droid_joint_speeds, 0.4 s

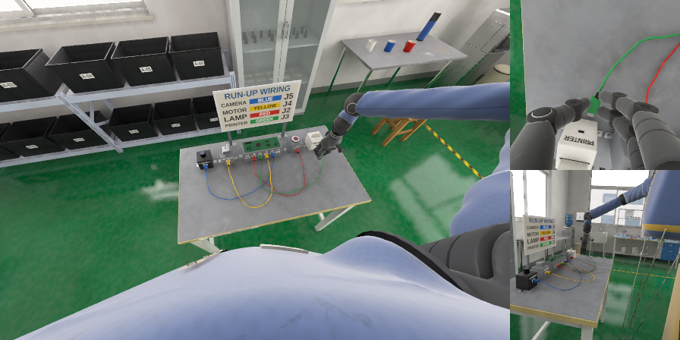R joints 87 60 -117 102 -57 -12 24, 698 -462 80, 10 -1 -100, -27 96 -3, 12, tips 0 -19 176, 15 15 178, -15 14 178. Torso joints 879. Camera 125 -16 880, 53 -4 -85, -9 -100 -1

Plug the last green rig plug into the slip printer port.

[-0.06, -0.20, 0.02, -0.50, -0.03, 0.51, -0.49, 1.00, 0.000, 0.000, 0.000, 0.000, 0.000, 0.000, 0.000, 0.000, 0.000, 0.002]
